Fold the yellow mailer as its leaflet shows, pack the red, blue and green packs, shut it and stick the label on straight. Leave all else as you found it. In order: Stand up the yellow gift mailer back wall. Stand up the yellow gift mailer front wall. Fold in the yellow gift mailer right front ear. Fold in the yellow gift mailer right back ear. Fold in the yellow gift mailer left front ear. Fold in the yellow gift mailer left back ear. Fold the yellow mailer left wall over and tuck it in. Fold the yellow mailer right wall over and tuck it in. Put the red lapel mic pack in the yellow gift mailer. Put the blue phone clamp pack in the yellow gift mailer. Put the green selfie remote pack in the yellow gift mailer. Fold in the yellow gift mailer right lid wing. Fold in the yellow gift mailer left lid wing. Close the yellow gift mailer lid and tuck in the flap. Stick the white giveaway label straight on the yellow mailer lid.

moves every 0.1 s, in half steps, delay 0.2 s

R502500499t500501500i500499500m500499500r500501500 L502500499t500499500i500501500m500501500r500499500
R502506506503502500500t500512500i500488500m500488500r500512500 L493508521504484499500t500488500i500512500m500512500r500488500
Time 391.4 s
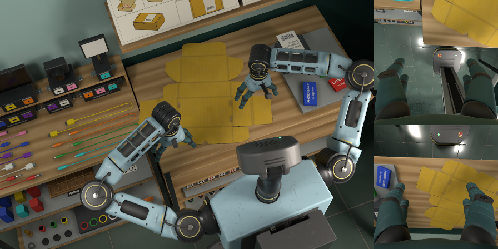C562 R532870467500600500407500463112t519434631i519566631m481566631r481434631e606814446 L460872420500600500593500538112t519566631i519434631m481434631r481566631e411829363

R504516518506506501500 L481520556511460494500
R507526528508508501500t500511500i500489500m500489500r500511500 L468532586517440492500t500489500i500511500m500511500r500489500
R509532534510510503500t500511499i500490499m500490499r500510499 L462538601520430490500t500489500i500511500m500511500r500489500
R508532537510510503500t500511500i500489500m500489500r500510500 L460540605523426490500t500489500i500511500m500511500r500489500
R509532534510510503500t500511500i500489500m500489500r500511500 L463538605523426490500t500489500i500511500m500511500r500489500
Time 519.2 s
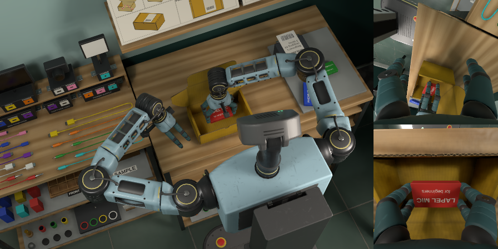C562 R499906471501600500406501466084t519450631i519551631m481550631r481450632e574832470 L457891447525597508437509577112t519566632i519434631m481434631r481566631e407836374

R503544500
R502526499
R502512499
hold
hold
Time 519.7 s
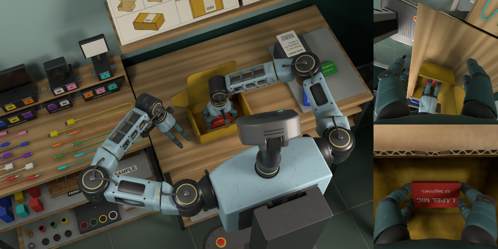C562 R499916471501600500406501466084t519450631i519551631m481550631r481450632e572838470 L457891447525597508437509577112t519566632i519434631m481434631r481566631e407836374

hold
hold
R504500499
R507500499
hold
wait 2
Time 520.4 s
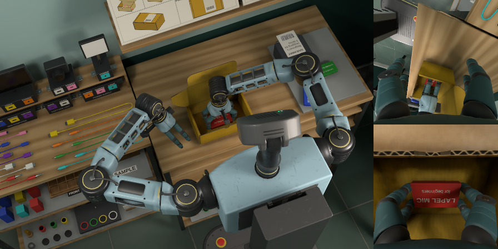C562 R500917471500600500406500466084t519450631i519551631m481550631r481450632e573838470 L457891447525597508437509577112t519566632i519434631m481434631r481566631e407836374

hold
R502476499t500504501i500493501m500494501r500506501
R502450499t500501500i500501500m500499500r500499500
R502412499t500498500i500502500m500502500r500498500
R504390499t500496500i500504500m500504500r500496500
R517386502500502500500t500492500i500507500m500507500r500493500
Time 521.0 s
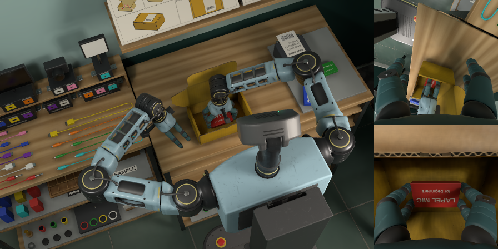C562 R500914471500600500406500466086t519450631i519551631m481551631r481449632e573837470 L457891447525597508437509577112t519566632i519434631m481434631r481566631e407836374

R537402509500506500500t500492500m500507500r500493500e540452499
R572438517500510500500t500496500i500504500m500504500r500496500e571462500
R605470527499514498500i500501500
R624492532497516500500
R633498533497518500500
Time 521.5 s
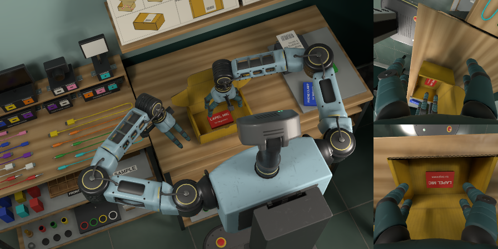C562 R505893472500600501405500469102t519441631i519559631m481559631r481441632e581826470 L457891446525596508437509577112t519566632i519434631m481434631r481566631e407836374

R633500533500518500500
R633500533500518497500
R633502533500518497500
R633500533499518498500
R633500533499518498500
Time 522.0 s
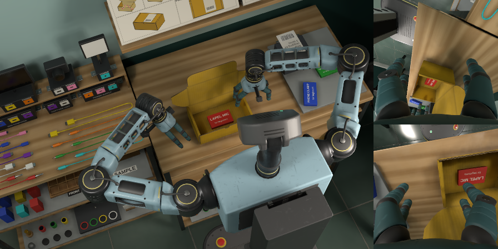C562 R533891480499600500402499481102t519441631i519559631m481559631r481441632e608826467 L457891447525597508437509577112t519566632i519434631m481434631r481566631e407836374

R633500533499518498500
R633502533500518497500
R630504533500518497500e573516437
R624510532500516497500
R615520529500516497500
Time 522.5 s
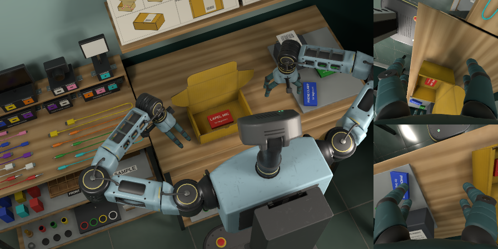C562 R561891487499600500400499494102t519441631i519559631m481559631r481441632e631831455 L457891447525597508437509577112t519566632i519434631m481434631r481566631e407836374

R601538525500514497500
R584550520500512497500
R554542511
R527522505
hold
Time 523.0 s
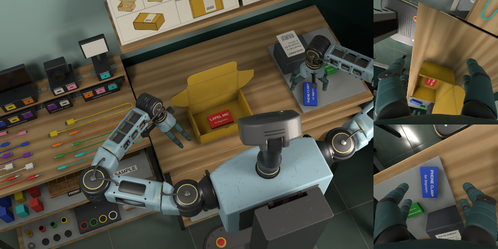C562 R585897494500600500400500505102t519441631i519559631m481559631r481441632e642836443 L457891447525597508437509577112t519566632i519434631m481434631r481566631e407836374

hold
hold
hold
hold
hold
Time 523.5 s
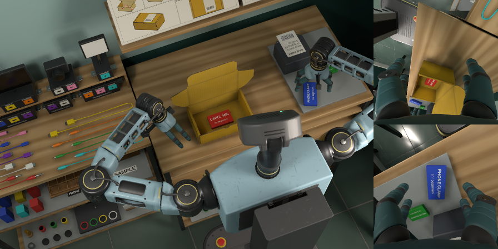C562 R588900494500600500400500507102t519441631i519559631m481559631r481441632e643837442 L457891447525597508437509577112t519566632i519434631m481434631r481566631e407836375

R498498497
hold
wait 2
R499524498t500506500i500494500m500495500r500505500
R499550498500500503500t500512500i500488500m500488500r500511500
R499564498t500512500
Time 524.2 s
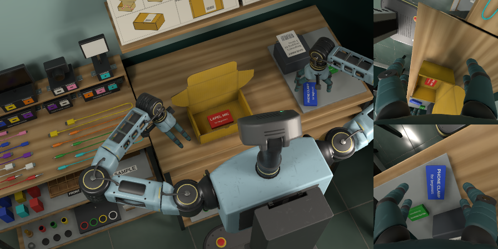C562 R588900494501600500400501507102t519441631i519559631m481559631r481441632e643837442 L457891447525597508437509577112t519566632i519434631m481434631r481566631e407836375

R500560500t500511500i500489500m500489500r500510500
R499550498t500512500i500489500m500489500r500510500
R499540498t500512500i500489500m500489500r500510500
R500526497t500512500i500489500m500489500r500510500
Rt500512500i500488500m500489500r500510500
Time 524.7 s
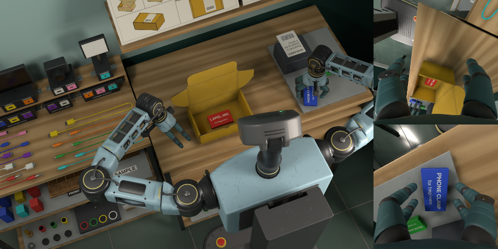C562 R587912495499600499400500507067t519460631i519543631m481543631r481456632e642838443 L457891447525597508437509577112t519566632i519434631m481434631r481566631e407836375

Rt500505500i500488500m500488500r500511500
Rt500505500i500495500m500495500r500511500
Rt500502499i500499499m500499499r500504499
Rt500506499i500494499m500495499r500505499
Rt500509498i500488498m500489498r500509498
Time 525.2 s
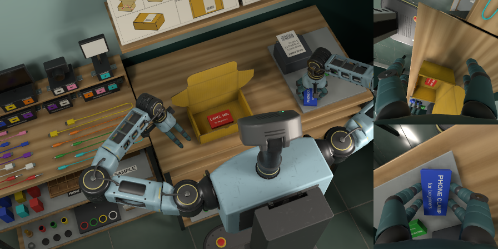C562 R588914494500600500400500507047t519469632i519532632m481532632r481465632e641839444 L457891447525597508437509577112t519566632i519434631m481434631r481566631e407836375

Rt500511498i500485497m500486497r500512498
Rm500488497
Rt500510498
Ri500487497m500489498
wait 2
R499482498
R499462498
R499434498
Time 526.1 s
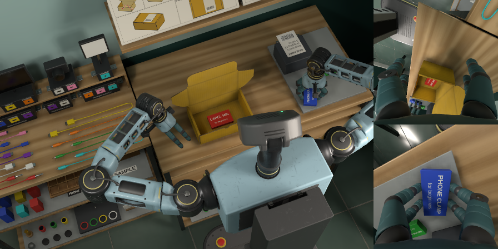C562 R588915494500600500400500506045t519470631i519530631m481529631r481468631e641839444 L457891447525597508437509577112t519566632i519434631m481434631r481566631e407836375

R495416497
R474406490500496500500
R446410484500494500500e480472523
R415430476500488500500e465464540
R394452472500486500500e451462554
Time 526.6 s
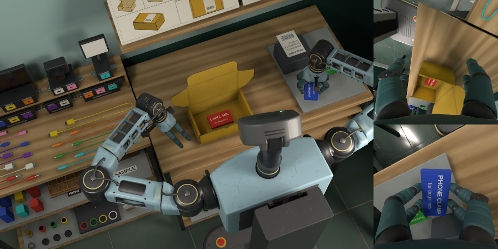C562 R586901494499600500400499506045t519470631i519530631m481529631r481468631e643837442 L457891447525597508437509577112t519566632i519434631m481434631r481566631e407836374

R382476466500484500500e437470562
R375490464500484500500
R372498461500482500500
R371500462498482501500
R371498462500482503500
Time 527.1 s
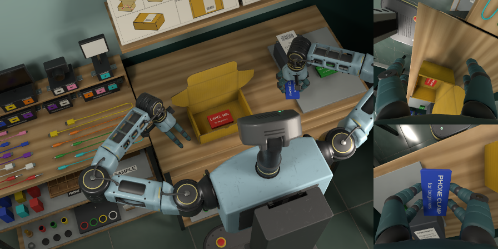C562 R564891489500600500400500496045t519470631i519530631m481529631r481468631e632830453 L457891447525597508437509577112t519566632i519434631m481434631r481566631e407836375

R369500463500482503500
R369498463500482503500e388484545
R369500463500482503500e382486537
R371498462500482503500
R372500463500484503500
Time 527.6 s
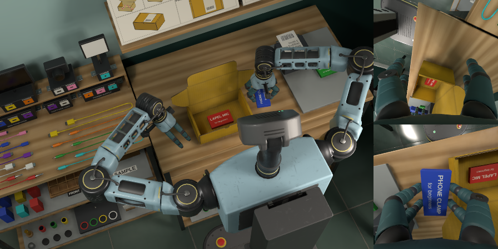C562 R536891481500600500402500482045t519470631i519530631m481529631r481468631e610826466 L457891447525597508437509577112t519566632i519434631m481434631r481566631e407836375

R379504466501484502500
R388512468501486502500
R412526472500488503500
R437540481500490503500
R466556489
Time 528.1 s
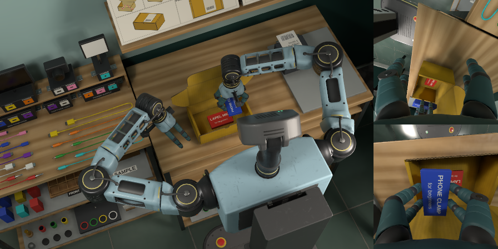C562 R508892474501600500404501470045t519470631i519530631m481529631r481468631e584825470 L457891447525597508437509577112t519566632i519434631m481434631r481566631e407836374

R485568497
R496574498
R502572499
R503560498
R503548498
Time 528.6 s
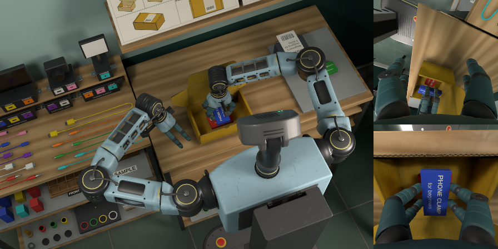C562 R499904471500600500406500466045t519470631i519530631m481529631r481468631e574832470 L457891447525597508437509577112t519566632i519434631m481434631r481566631e407836374

R502528499
R503512500
hold
hold
hold
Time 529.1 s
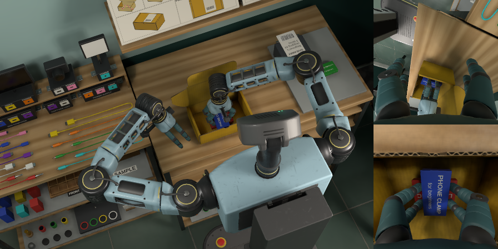C562 R499913471500600500406500466045t519470631i519530631m481529631r481468631e573836470 L457891446525597508437509577112t519566632i519434631m481434631r481566631e407836374

R502480499t500505499i500493499m500495499r500505499
R502454499t499500500i500500501m500499500r500499500
R502416499t500498500i500502500m500502500r500498500
R507394499t500496500i500504500m500504500r500496500
R527398502500494500500t500490500i500510499m500511500r500490500
R552418508500486500500t500479500i500520500m500521500r500480500
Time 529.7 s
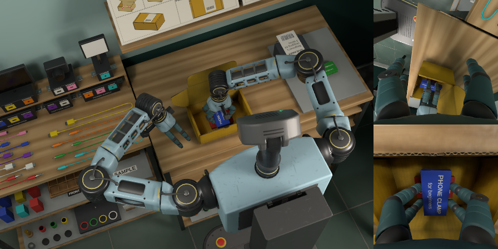C562 R499907471500600500406500466048t518468631i519532632m481531631r481467631e574833470 L457891447525597508437509577112t519566632i519434631m481434631r481566631e407836374

R584450516500478500500t500483500i500517500m500518500r500484500
R610476520500470500500e601488499
R627492525499466498500e616494492
R631498527499464498500
R627500532499462498500
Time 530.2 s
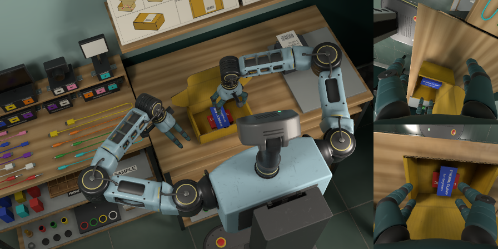C562 R511891473499600500410499456086t518449631i519550631m481550631r481449631e588826470 L457891447525596508437509577112t519566632i519434631m481434631r481566631e407836374

R623502540500456497500
R619502551500452497500
R617502561500448497500
R615502565500446497500
R615502565502444499500
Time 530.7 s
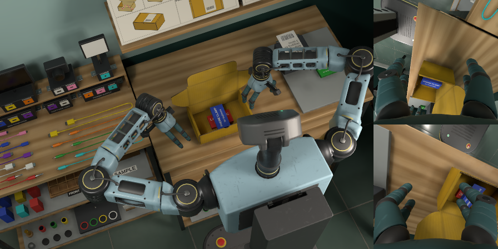C562 R538891482499600500428499431088t518448631i519552631m481552631r481448631e613827465 L457891447525597508437509577112t519566632i519434631m481434631r481566631e407836374

R615502565502444499500
R616502567502444499500
R614502568500444497500e542508467
R614502568500444497500e535504470
R613502566502444499500
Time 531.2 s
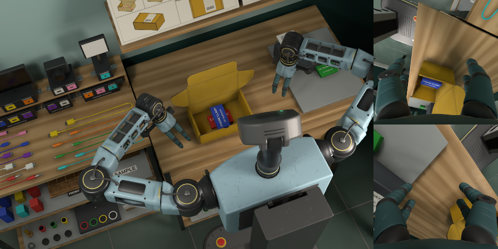C562 R563891496499600500462499407088t518448631i519552631m481552631r481448631e629832456 L457891447525597508437509577112t519566632i519434631m481434631r481566631e407836374

R615502565502444499500
R615502565502444499500
R615502565502446499500
R611504563502448499500
R603512559503450498500
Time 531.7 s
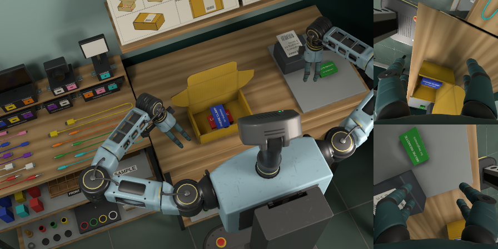C562 R587891511499600499504499400088t518448631i519552631m481552631r481448631e635833451 L457891447525597508437509577112t519566632i519434631m481434631r481566631e407836374

R576534542503462498500
R547556524503478498500
R520550510502490499500
hold
R502506499
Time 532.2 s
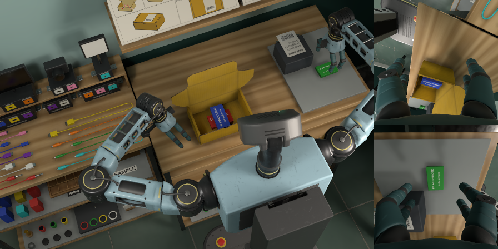C562 R606895522499600500534500406088t518448631i519552631m481552631r481448631e635835451 L457891447525597508437509577112t519566632i519434631m481434631r481566631e407836374

hold
hold
R500524497500500497500t500512500i500489500m500488500r500513500
R499548498
R498562497t500512500i500489500m500488500r500512500
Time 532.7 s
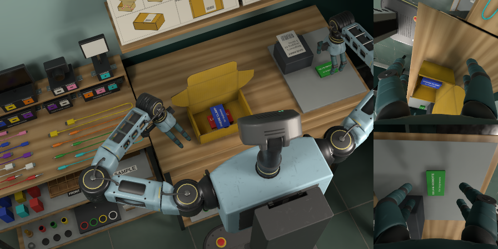C562 R607900523499600500537500407088t518448631i519552631m481552631r481448631e635836451 L457891447525597508437509577112t519566632i519434631m481434631r481566631e407836374

R499560498t500512500i500489500m500488500r500512500e493510508
R500550497t500512500i500489500m500488500r500512500e493508508
R502540496t500512500i500488500m500488500r500512500e495504507
R500524497t500505500i500489500m500495500r500505500
Rt500499500i500499500m500500499r500500499
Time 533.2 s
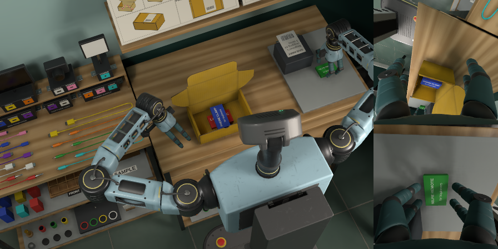C562 R607910523500600500537500407058t518465631i519538631m481537631r481464631e634839453 L457891447525597508437509577112t519566632i519434631m481434631r481566631e407836374

R500504497t500504499i500496499m500494499r500506499
Rt500508498i500491498m500489498r500511498
Rt500511498i500486497m500485497r500515497
hold
hold
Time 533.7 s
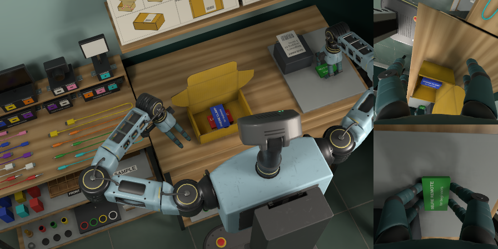C562 R607914523500600500537500407045t518470631i519532631m481531631r481470631e633839453 L457891447525597508437509577112t519566632i519434631m481434631r481566631e407836374

R500482497
R500462497
R498434497
R492416493500502500500
R472410484500512500500
R445416472500524500500
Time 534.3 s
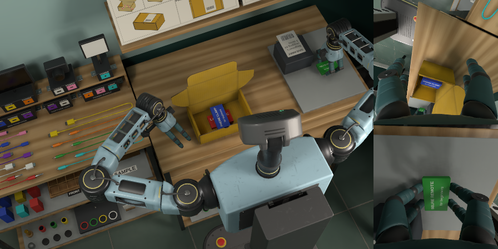C562 R607908522500600500537500407045t518471631i519531631m481531631r481470631e634838452 L457891447525597508437509577112t519566632i519434631m481434631r481566631e407836374

R420432456500536500500
R403450444500544500500
R394472436500550500500
R387488431498556501500e482488516
R385496428498558501500e476486521
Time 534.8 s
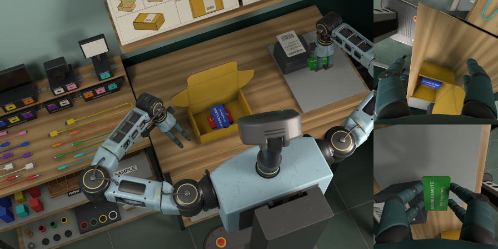C562 R593892515501600501515501401045t518471631i519531631m481531631r481470631e636834451 L457891447525597508437509577112t519566632i519434631m481434631r481566631e407836374

R385498425498558501500e470488526
R385500425498558501500e467490529
R385500425498558501500e456488535
R385500425498558501500e450486537
R386500427498558501500e440486540
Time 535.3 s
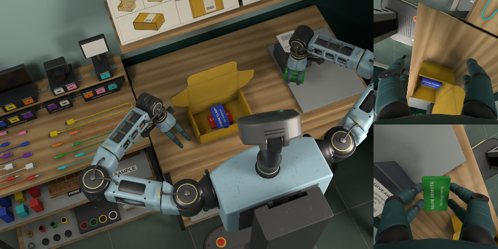C562 R568891500501600501472501404045t518471631i519531631m481531631r481470631e631832454 L457891447525597508437509577112t519566632i519434631m481434631r481566631e407836375

R386500427500558503500e434484539
R385500428500558503500
R385500428500556503500
R381500433498554501500
R379502443498548501500
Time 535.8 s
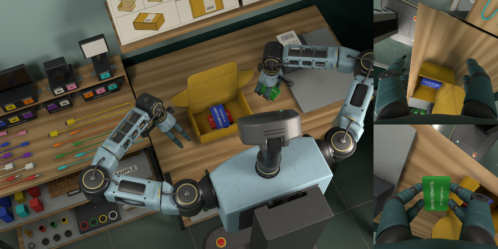C562 R543891485501600501434502425045t518471631i519531631m481531631r481470631e618828463 L457891447525597508437509577112t519566632i519434631m481434631r481566631e407836375

R373502455500544503500
R370504465500540503500e377492518
R374506469500536503500
R388514474500530503500
R407524479500526503500
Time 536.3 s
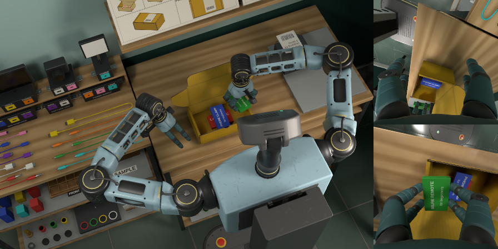C562 R516892475502600500412502452045t518471631i519531631m481531631r481470631e594826470 L457891447525597508437509577112t519566632i519434631m481434631r481566631e407836375

R436542484500518503500
R464558490500512503500
R483568495
R495568497
R500560497501500502500
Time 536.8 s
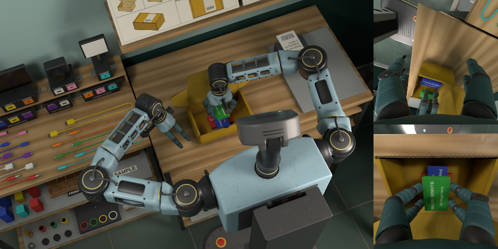C562 R500900471501600500406501466045t518471631i519531631m481531631r481470631e575829470 L457891447525597508437509577112t519566632i519434631m481434631r481566631e407836374

R503548498
R502528499
hold
hold
hold
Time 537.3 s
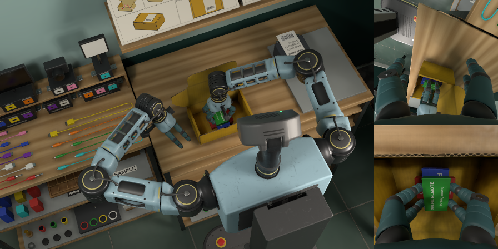C562 R499909471500600500406501466044t518471631i519531631m481531631r481470631e573834470 L457891446525597509437509577112t519566632i519434631m481434631r481566631e407836374

R504490499t500507498i500490498m500490498r500510498 L508498501501508502500t500494499i500506500m500506500r500493500
R504464499t500502500i500497500m500497500r500503500 L513498500504514502500t500488499i500512500m500512500r500487500
R504426499t500499500i500501500m500501500r500499500 L518496501505520503500i500512500m500512500r500488500
R512398499499502506500t500497500i500503500m500503500r500497500 L520494500505522503500t500489500i500511500m500511500r500488500
R540404499496504518500t500495500i500505500m500504500r500495500 L520494497505522503500t500487500i500511500m500511500r500488500
